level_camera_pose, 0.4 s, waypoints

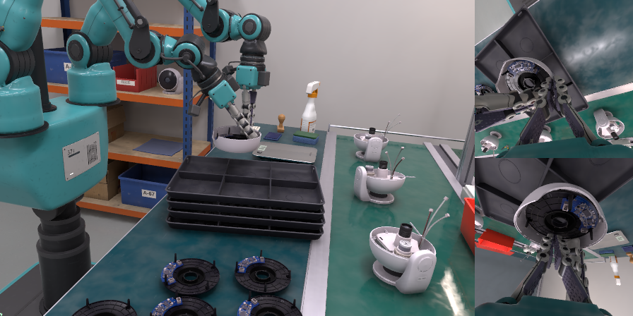R 48 287 978, 60 78 17, -27 -1 96, 3. L 41 286 1023, -2 99 -10, 45 10 89, 1. Camera 477, 2 34 94, 100 -5 0
R512572495560578517473499596003 L510572506498599490545510589001

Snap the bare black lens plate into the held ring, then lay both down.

R509565493560578517473500596018 L510572505497599490545510589000
